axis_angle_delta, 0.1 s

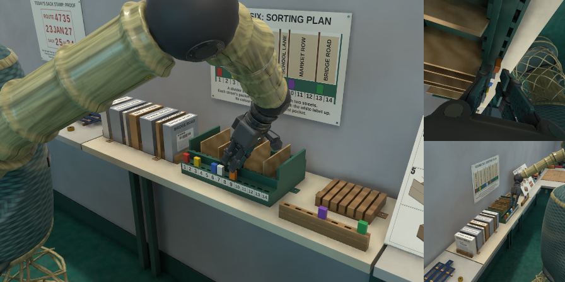R 664 -72 97, -27 43 -86, -85 -52 1, 18. Base. Camera 294 -976 585, 30 87 -40, 94 -33 -3

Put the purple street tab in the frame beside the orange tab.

position: 0.5 -1.0 1.7
base: 0.0 0.0 0.0
